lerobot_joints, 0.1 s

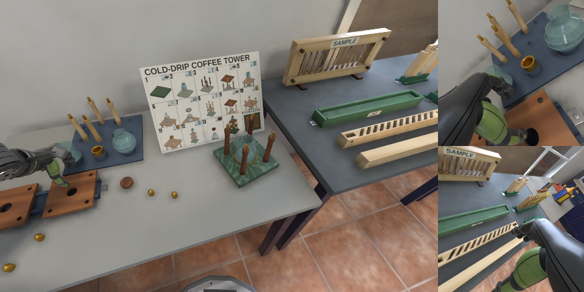R joints 93 63 -54 78 -127 101 -140, 521 -521 1092, -1 0 -100, 76 -64 0, 96, tips 15 -12 123, 21 106 124, 4 106 125, -13 107 122, -28 104 102. L joints 76 89 -98 109 49 -45 59, 430 472 787, 0 0 -100, -95 -32 0, 60, tips 15 -9 124, 24 -84 126, 6 -84 125, -10 -40 66, -21 -39 59. Torso joints 337. Base. Camera 99 2 1303, 66 1 -75, 2 -100 0
{"right_j1.pos": 92.5, "right_j2.pos": 63.0, "right_j3.pos": -54.4, "right_j4.pos": 77.5, "right_j5.pos": -127.4, "right_j6.pos": 101.1, "right_j7.pos": -140.4, "right_grip.pos": 100, "right_thumb_x.pos": 15.0, "right_thumb_y.pos": -12.0, "right_thumb_z.pos": 123.1, "right_index_x.pos": 21.1, "right_index_y.pos": 105.7, "right_index_z.pos": 124.2, "right_middle_x.pos": 4.0, "right_middle_y.pos": 106.3, "right_middle_z.pos": 125.3, "right_ring_x.pos": -12.5, "right_ring_y.pos": 106.7, "right_ring_z.pos": 121.6, "right_little_x.pos": -28.1, "right_little_y.pos": 104.4, "right_little_z.pos": 102.2, "left_j1.pos": 76.4, "left_j2.pos": 89.1, "left_j3.pos": -98.0, "left_j4.pos": 109.4, "left_j5.pos": 48.9, "left_j6.pos": -44.9, "left_j7.pos": 59.0, "left_grip.pos": 62, "left_thumb_x.pos": 14.9, "left_thumb_y.pos": -9.2, "left_thumb_z.pos": 124.5, "left_index_x.pos": 23.9, "left_index_y.pos": -83.7, "left_index_z.pos": 125.5, "left_middle_x.pos": 6.5, "left_middle_y.pos": -84.0, "left_middle_z.pos": 125.4, "left_ring_x.pos": -9.6, "left_ring_y.pos": -40.1, "left_ring_z.pos": 66.0, "left_little_x.pos": -21.0, "left_little_y.pos": -39.1, "left_little_z.pos": 59.5, "t1.pos": 336.8, "forward.pos": 0.0, "left.pos": 0.0, "turn_left.pos": 0.0}

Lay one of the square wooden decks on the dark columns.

{"right_j1.pos": 92.5, "right_j2.pos": 63.1, "right_j3.pos": -54.4, "right_j4.pos": 77.5, "right_j5.pos": -127.4, "right_j6.pos": 101.1, "right_j7.pos": -140.4, "right_grip.pos": 100, "right_thumb_x.pos": 14.9, "right_thumb_y.pos": -12.0, "right_thumb_z.pos": 123.1, "right_index_x.pos": 21.1, "right_index_y.pos": 105.6, "right_index_z.pos": 124.3, "right_middle_x.pos": 3.9, "right_middle_y.pos": 106.3, "right_middle_z.pos": 125.3, "right_ring_x.pos": -12.6, "right_ring_y.pos": 106.7, "right_ring_z.pos": 121.6, "right_little_x.pos": -28.2, "right_little_y.pos": 104.3, "right_little_z.pos": 102.2, "left_j1.pos": 74.4, "left_j2.pos": 88.4, "left_j3.pos": -99.1, "left_j4.pos": 107.7, "left_j5.pos": 46.4, "left_j6.pos": -42.0, "left_j7.pos": 61.1, "left_grip.pos": 62, "left_thumb_x.pos": 15.1, "left_thumb_y.pos": -9.6, "left_thumb_z.pos": 124.4, "left_index_x.pos": 23.9, "left_index_y.pos": -83.9, "left_index_z.pos": 125.5, "left_middle_x.pos": 6.4, "left_middle_y.pos": -84.1, "left_middle_z.pos": 125.4, "left_ring_x.pos": -9.6, "left_ring_y.pos": -40.2, "left_ring_z.pos": 65.5, "left_little_x.pos": -21.6, "left_little_y.pos": -39.1, "left_little_z.pos": 59.5, "t1.pos": 336.8, "forward.pos": -0.2, "left.pos": -0.1, "turn_left.pos": 0.0}
